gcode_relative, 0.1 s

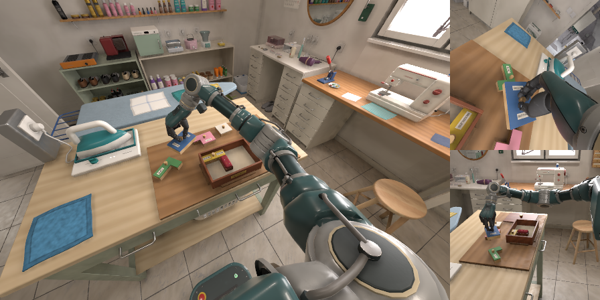R 624 -69 129, 0 0 -100, 3 100 0, 6, tips 14 34 124, 25 55 126, 6 56 125, -10 41 57, -21 41 52. Base. Head -26 48. Camera 126 -37 570, 60 -29 -75, -43 -90 0

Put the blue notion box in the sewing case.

G91 G1 X-22.2 Y-13.4 Z-0.1 A-0.1 B0.1 C8.3 S0.0
